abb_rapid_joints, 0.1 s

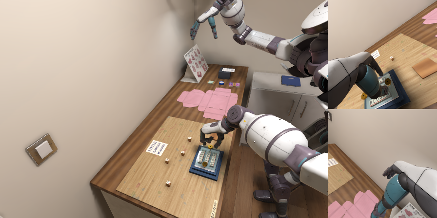R joints 115 60 -47 115 -101 107 -134, 621 -312 1374, 0 0 -100, 100 0 0, 119, tips 21 -14 152, 30 130 154, 6 130 155. L joints 101 72 -91 135 47 -61 59, 575 230 960, 0 0 -100, -97 25 0, 21, tips 21 -29 153, 22 -87 155, 9 -54 93. Torso joints 474. Base. Camera 642 916 1644, 19 -81 -56, -98 -18 -8
T_ROB_R: MoveAbsJ [114.8,60.3,-46.7,114.7,-101.4,106.8,-133.9], vmax, fine, tool0;
T_ROB_R: g_MoveTo 119.0;
T_ROB_R: Set_thumb [21.3,-13.6,151.9];
T_ROB_R: Set_index [30.0,129.6,153.6];
T_ROB_R: Set_middle [5.7,130.2,154.5];
T_ROB_L: MoveAbsJ [100.8,72.1,-90.6,134.8,46.6,-61.4,58.9], vmax, fine, tool0;
T_ROB_L: g_MoveTo 21.2;
T_ROB_L: Set_thumb [21.3,-29.1,152.7];
T_ROB_L: Set_index [22.2,-87.4,154.8];
T_ROB_L: Set_middle [8.7,-54.0,92.7];
Set_torso [473.8];
Set_base [0.0,0.0,0.0];

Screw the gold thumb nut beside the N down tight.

T_ROB_R: MoveAbsJ [115.0,60.2,-46.6,114.7,-101.3,106.9,-133.8], vmax, fine, tool0;
T_ROB_L: MoveAbsJ [102.4,71.2,-92.3,135.1,46.6,-61.6,60.0], vmax, fine, tool0;
T_ROB_L: Set_thumb [21.4,-29.0,152.7];
T_ROB_L: Set_index [21.9,-87.8,154.7];
T_ROB_L: Set_middle [8.7,-54.0,92.8];
Set_torso [472.7];
Set_base [-0.1,0.2,0.0];
